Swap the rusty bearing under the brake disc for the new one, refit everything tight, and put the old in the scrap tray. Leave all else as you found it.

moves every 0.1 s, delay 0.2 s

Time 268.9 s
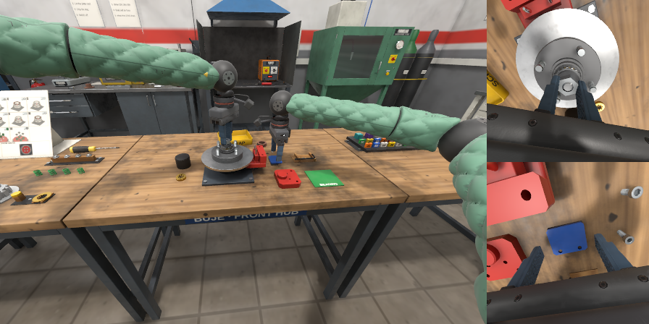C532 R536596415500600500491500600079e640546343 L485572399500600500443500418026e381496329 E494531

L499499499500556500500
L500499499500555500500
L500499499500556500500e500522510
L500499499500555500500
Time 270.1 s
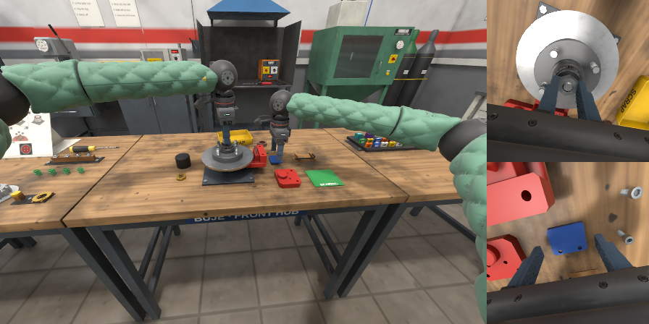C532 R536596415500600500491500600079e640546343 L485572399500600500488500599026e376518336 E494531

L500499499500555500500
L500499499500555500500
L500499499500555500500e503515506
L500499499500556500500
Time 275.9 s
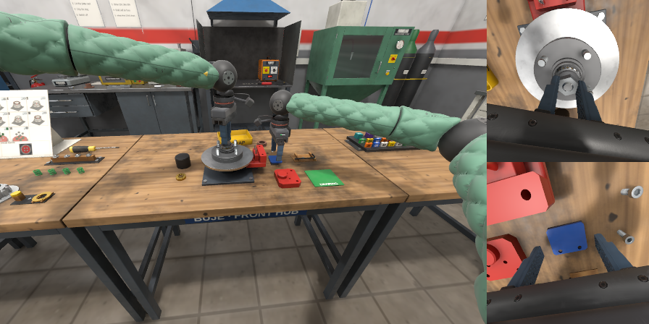C532 R536595415500600500491500600079e640546343 L485572399500600499461499408026e381496329 E494531

L500499499500556499500e497524511
L499499499500555499500
L499499499500556499500
L499499499500555499500
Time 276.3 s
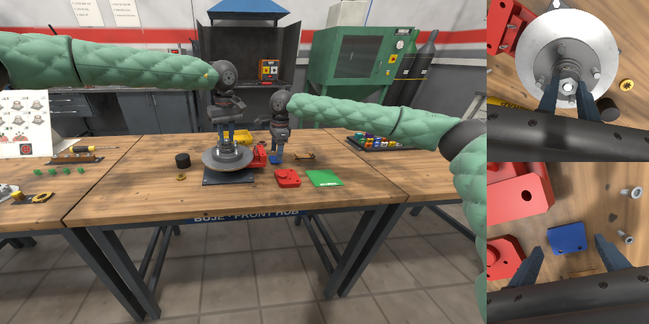C532 R536595415500600500491500600079e640546343 L485572399500600499407499464026e379504331 E494531

L500499499500555499500e500521509
L500499499500555499500
L500499499500555499500
L499499499500556499500e501521509
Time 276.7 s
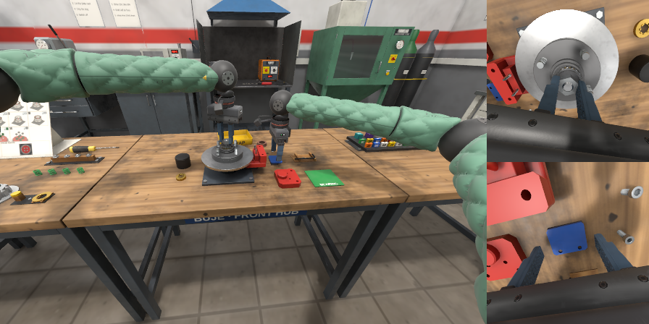C532 R536596415500600500491500600079e640546343 L485572399499600500410500543026e377511334 E494531

L499499499500555499500
L500499499499555499500
L500499499499555500500e503518508
L500499499500556499500
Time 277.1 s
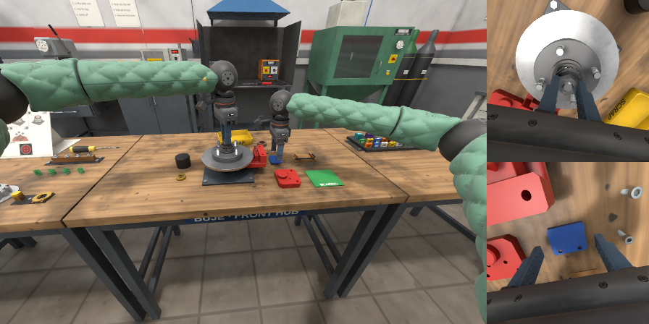C532 R536596415500600500491500600079e640546343 L485572399500600500469500595026e375518335 E494531

L500499499500555499500
L499499499500556500500e503517507
L500499499500555500500
L500499499500556500500
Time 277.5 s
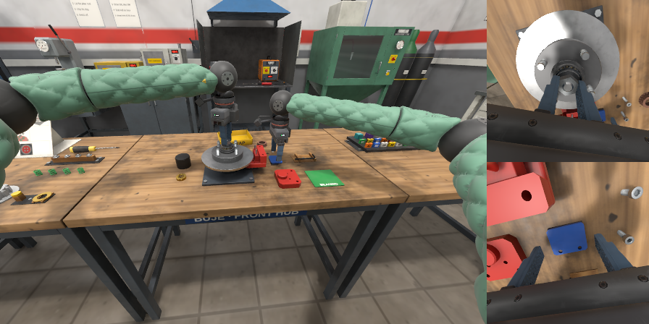C532 R536596415500600500491500600079e640546343 L485572399500600500547500588026e375524337 E494531

L500499499499556500500e504516506
L500499499499555500500
L500499499500555500500
L499499499500556500500e503513505
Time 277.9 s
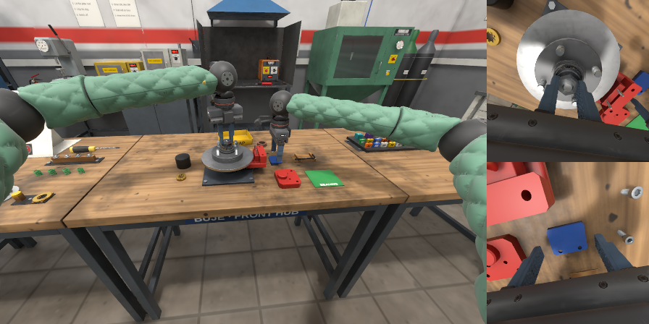C532 R536596415500600500491500600079e640546343 L485572399500600500596500528026e375529339 E494531

L499499499500544500500
L499499499500523500500
hold
hold
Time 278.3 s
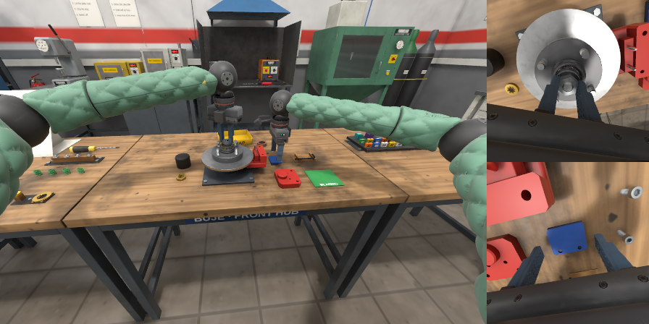C532 R536596415500600500491500600079e640546343 L485572399500600500589500455026e375532339 E494531

L500499499500500500516
hold
hold
hold
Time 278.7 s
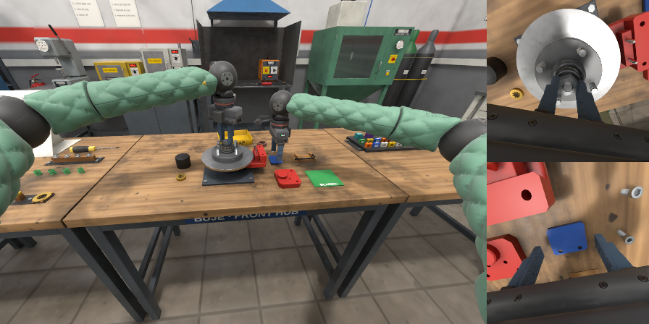C532 R536596415500600500491500600079e640546343 L485572399500600500587500450026e375533340 E494531

L499498498500496500500
L499498498500477500500
L499498499500457500500
L499498499500447500500e503493500
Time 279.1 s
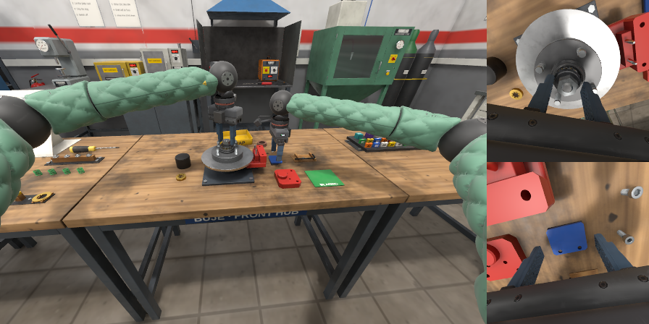C532 R536596415500600500491500600079e640546343 L485572399500600500588500452042e375533339 E494531

L499498499500446500500
L499498499500444500500
L499499499500445500500
L499498499501445500500e504492500
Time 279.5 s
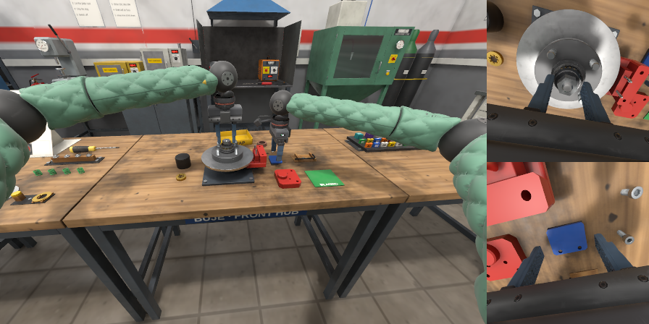C532 R536596415500600500491500600079e640546343 L485572399500600499598500520042e375529339 E494531

L499499498501445500500
L499498498500445500500e504490499
L499498499500444500500
L500498499500444500500
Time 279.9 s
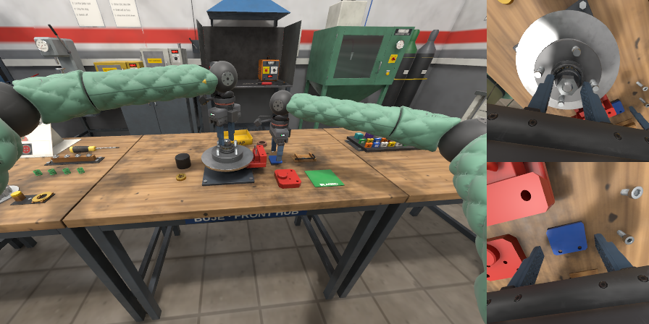C532 R536596415500600500491500600079e640546343 L485572399500600500554500584042e375524337 E494531

L500499499500444500500e505491500
L499499499500445500500
L499498499501444500500
L499498498501445500500
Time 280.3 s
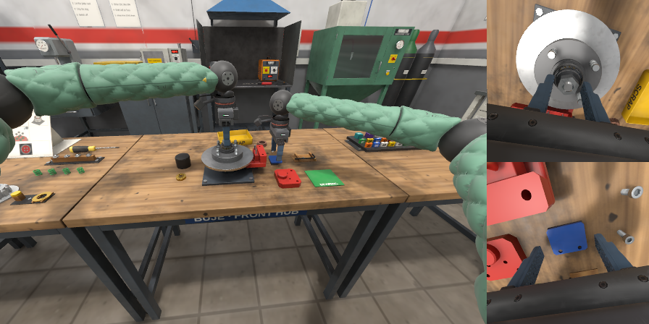C532 R536596415500600500491500600079e640546343 L485572399500600499477501597042e376519336 E494531

L499498499500445500500e507488499
L499498499500446500500
L499498499500444500500
L499499498500445500500
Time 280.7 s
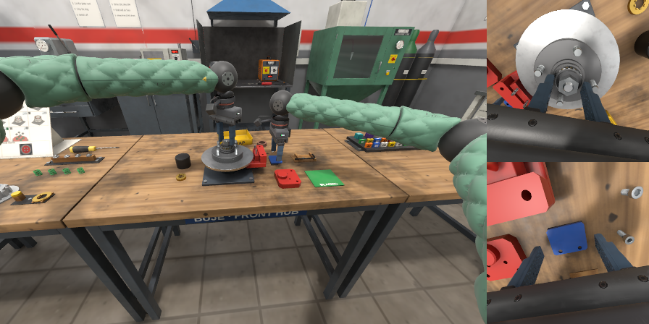C532 R536596415500600500491500600079e640546343 L485572399500600500414500551042e376513334 E494531

L499498499500444500500e509487499
L499498499500444500500
L500498499500445500500
L500499498500445500500e511485498
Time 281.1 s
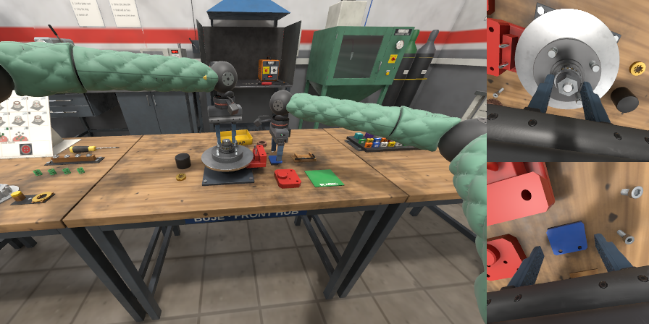C532 R536596415500600500491500600079e640546343 L485572399500600499404500472042e378506332 E494531

L499499499500444500500
L499498499500445501500
L499498499500448501500
L499498499500466500500
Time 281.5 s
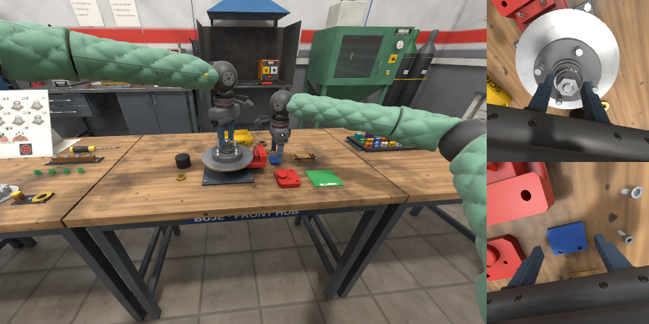C532 R536596415500600500491500600079e640546343 L485572399500600499453500412042e381497329 E494531

hold
hold
L499499498500500500460
L499499498500500500460
